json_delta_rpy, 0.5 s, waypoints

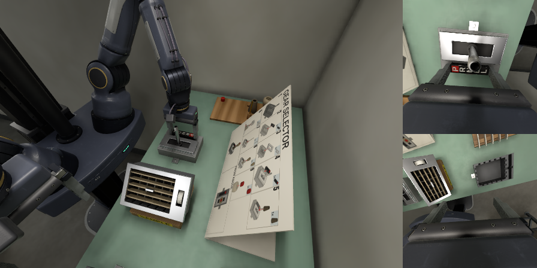R 379 -220 284, 0 0 -100, 0 -100 0, 110. L 347 205 64, 2 -4 -100, -99 -16 -1, 89. Base. Camera 633 -181 592, -31 58 -75, 89 45 -2

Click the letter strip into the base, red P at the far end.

{"right": {"position": {"x": 0.4, "y": -0.1, "z": -0.2}}, "left": {"position": {"x": -1.9, "y": 2.3, "z": -7.2}, "rotation": {"roll": 1.2, "pitch": 0.9, "yaw": 0.3}, "grip": 0.72}, "base": {"forward": 0.2, "left": 0.0, "turn_left": 0.0}}
